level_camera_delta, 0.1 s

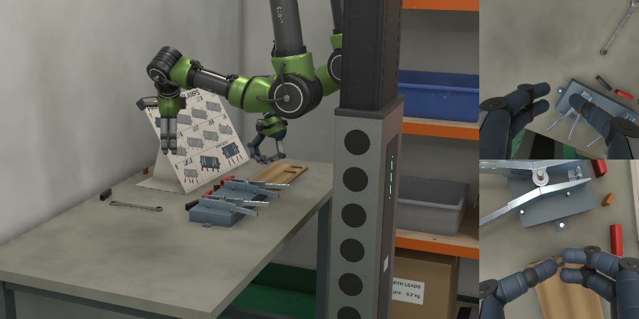R 72 661 2233, -26 96 -11, -82 -16 55, 3, tips 0 -10 129, 12 11 131, -12 7 129. L -181 521 1916, 0 100 0, 0 0 100, 22, tips 0 21 146, 12 -19 147, -12 -19 146. Base. Camera 1549, 0 28 96, 100 0 0

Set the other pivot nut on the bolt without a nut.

R482497466498451507497t500501500i500496497m500500500 L500500500500500500500t500500500i500500499m500499500 B500500500
